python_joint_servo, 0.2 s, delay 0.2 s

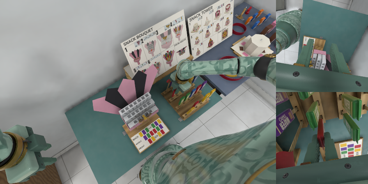R joints 39 45 -69 90 81 -81 -23, 394 -256 125, 0 9 -100, -100 2 0, 12. L joints 111 70 -101 121 137 -113 -3, 365 320 473, 0 -1 -100, 100 -1 0, 34. Torso joints 496. Base. Camera 190 105 905, 38 -21 -90, -58 -82 -5
right.servo_j([0.676, 0.791, -1.196, 1.579, 1.410, -1.420, -0.405])
right.gripper.move(0.012)
left.servo_j([1.946, 1.218, -1.763, 2.108, 2.393, -1.981, -0.051])
left.gripper.move(0.034)
torso.move(0.496)
base.move(0.000, 0.000, 0.000)

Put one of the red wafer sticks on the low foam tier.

right.servo_j([0.729, 0.837, -1.189, 1.678, 1.485, -1.512, -0.331])
right.gripper.move(0.010)
